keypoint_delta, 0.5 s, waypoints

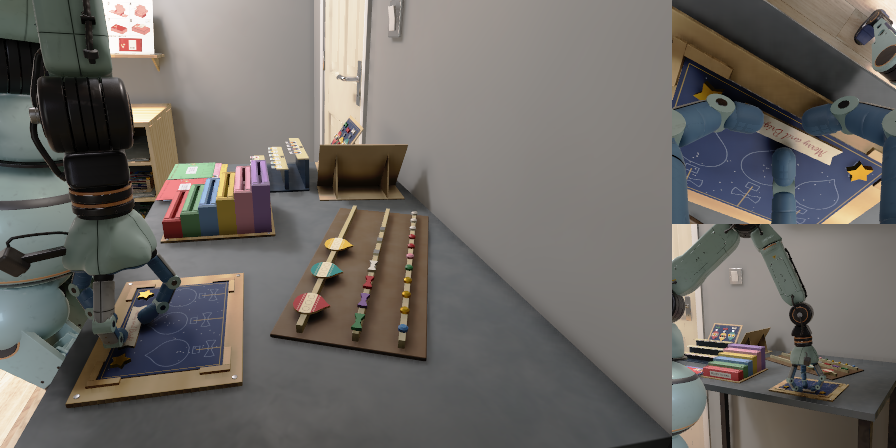R -248 322 411, 0 100 -7, -20 6 98, 30, tips 0 -24 134, 19 11 133, -19 11 133. Base. Camera 336, 1 40 92, 100 -2 0

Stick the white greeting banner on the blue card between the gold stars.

R497508497484501505485499496t500502499i500499500m501499500 B500500500
